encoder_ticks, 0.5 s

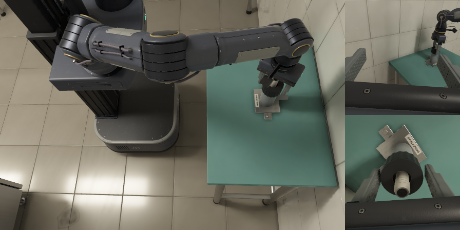R joints 22 56 36 64 128 -75 141, 605 -269 927, 0 0 -100, -84 54 0, 67. L joints 48 -23 -8 143 75 79 43, 315 237 1180, 81 -58 -7, -58 -81 -3, 110. Torso joints 542. Base. Camera 399 -706 1721, -11 39 -91, 99 3 -11
2300,2684,2458,2777,3506,1198,3655,67,2593,1788,1956,3675,2901,2947,2532,110,542,0,0,2048

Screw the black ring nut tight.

2328,2703,2526,2777,3450,1171,3153,67,2593,1788,1956,3675,2901,2947,2532,110,542,0,0,2048
